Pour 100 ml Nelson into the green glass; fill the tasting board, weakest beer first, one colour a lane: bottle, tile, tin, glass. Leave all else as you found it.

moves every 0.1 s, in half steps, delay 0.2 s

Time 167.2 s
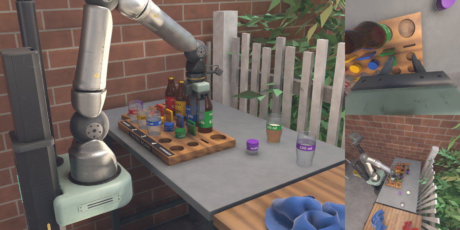C518 R519602546502600501538500407051e448498509

R603482496501526492500
R606488499501526492508
R604496505501526492500
R603498506501526492500
R605500512501526492500
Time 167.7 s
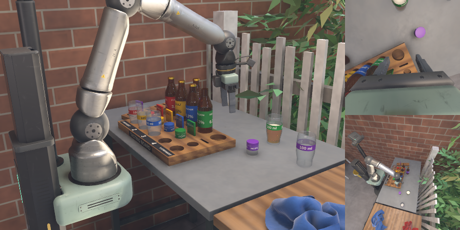C518 R547596544509600501514500401073e462502513

R604502514499524491500
R604502515499522491500
R597504517500518494503
R583506514500512496500
R563510510501506496500
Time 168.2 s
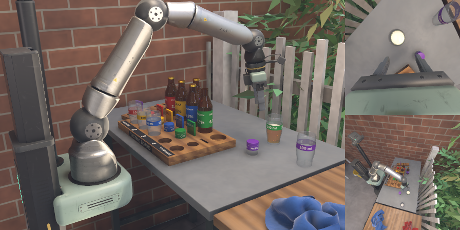C518 R573596547515599498492500400073e481513522

R536514508501502498500
R516514504
R504508501
hold
hold
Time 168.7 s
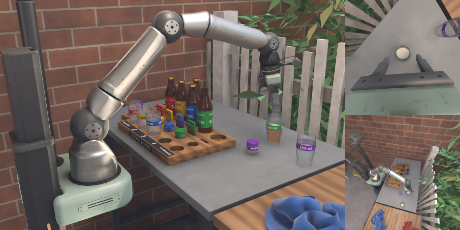C518 R587599550516599497486500401076e493523525

hold
hold
R502518501501500498500
R504538501
R502552501
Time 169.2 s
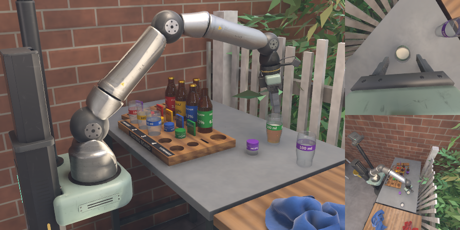C518 R587600550517599498486500401076e493523525

R500558500
R500554500
R500546500
R500536500
R500526500
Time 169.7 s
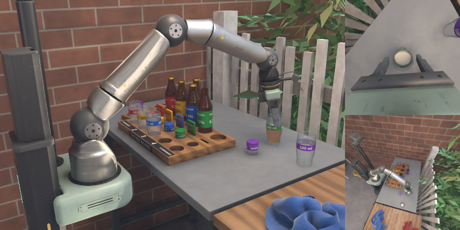C518 R588614550517598498486500401076e495526527

R500514500
hold
hold
R500500500500500500475
hold
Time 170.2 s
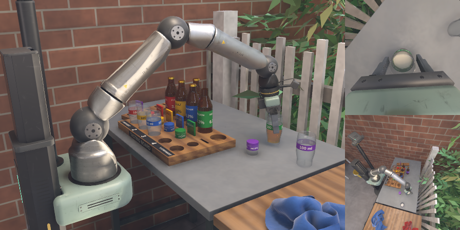C518 R588619550517598498486500401076e497528527

hold
hold
hold
hold
R500488500
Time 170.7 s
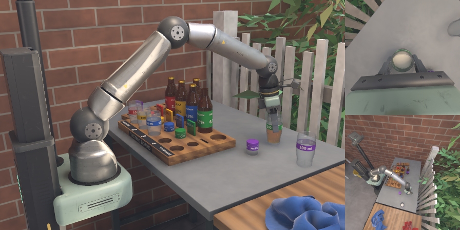C518 R588619550517598498486500401056e497528527

R500474500
R500454500
R500444500
R500452500
R500470500
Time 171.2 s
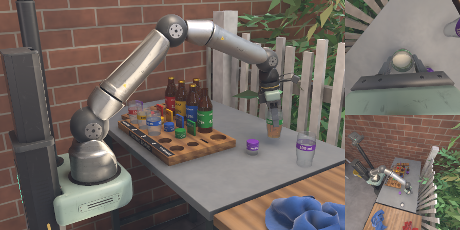C518 R588612550517598498486500401056e495526527

R500484500
hold
hold
hold
B500499500
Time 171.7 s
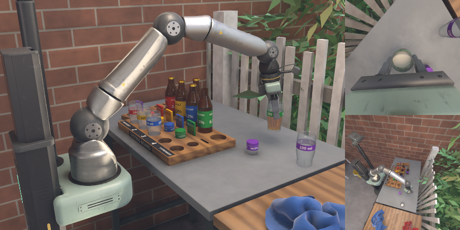C518 R587606550517598498486500401056e494524526

B500490500
B500477500
B500468500
B500470500
B500484500
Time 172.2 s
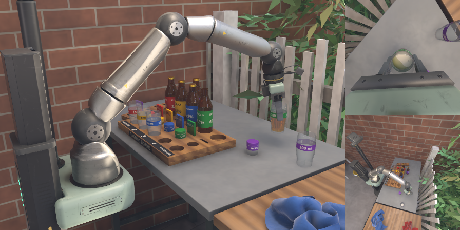C518 R591606544517598498486500401056e496524522

hold
hold
hold
hold
hold
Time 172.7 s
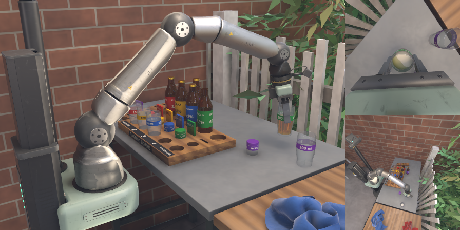C518 R594606539517598498486500401056e500524515

hold
hold
R500490500
R496482500
R479480498
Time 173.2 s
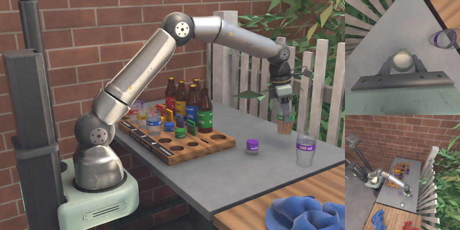C518 R593606539517598498486500401056e500524515

R460484497
R436482498500502500500
R416482499500506500500
R404482498500508500500
R399484501499510502500
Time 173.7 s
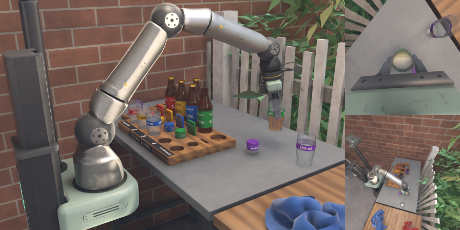C518 R583602539518598498485501401056e492517514

R395484504499512502500
R395486505499514502500
R396488508500514500500
R396490508500514500500
R395492505499514502500
